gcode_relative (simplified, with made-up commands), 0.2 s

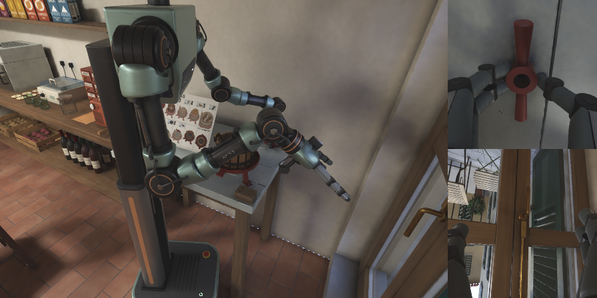R 554 -262 325, 78 -5 -62, 0 100 -8, 126, tips 0 -75 146, 12 74 147, -12 74 147. L 502 419 24, 0 0 -100, -49 -87 0, 26, tips 0 23 145, 12 -20 147, -12 -20 146. Base. Camera 282 -786 730, -4 85 -53, 100 6 2

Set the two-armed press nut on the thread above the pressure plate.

T2 G91 G1 X-0.3 Y0.1 Z6.2 A0.0 B0.0 C0.0 S10.6
